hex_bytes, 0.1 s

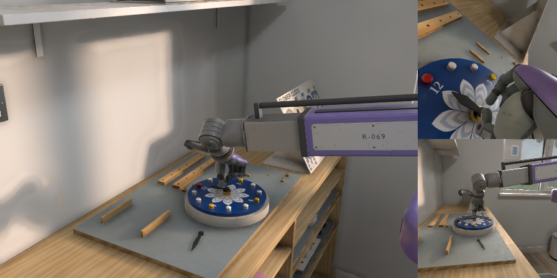R 59 564 1147, 0 100 0, 50 0 86, 0, tips 18 37 104, 19 59 104, 6 35 83, -9 30 75, -18 30 66. Base. Camera 650, 0 34 94, 100 -1 0

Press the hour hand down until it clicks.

7FB803829800800800FFF800800800800800800800800800800802810800800800800800800
